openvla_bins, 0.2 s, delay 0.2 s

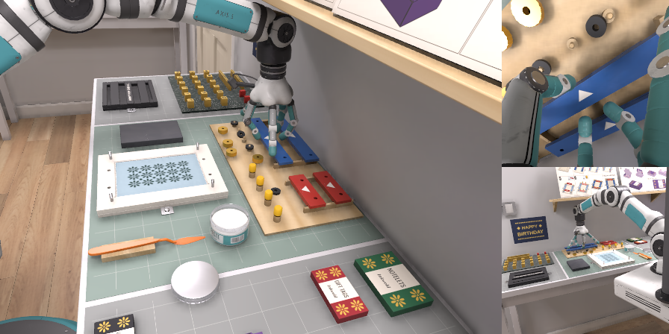R 48 -87 923, -2 83 56, 95 -16 27, 47, tips 0 -31 147, 109 -35 133, 18 25 147, -19 26 147, -113 -37 129. Base. Camera 462, 6 -84 -55

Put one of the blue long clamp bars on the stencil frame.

128 131 130 128 128 128 73 128 129 128 129 128 127 127 127 128 129 127 128 128 128 128 128 128 128
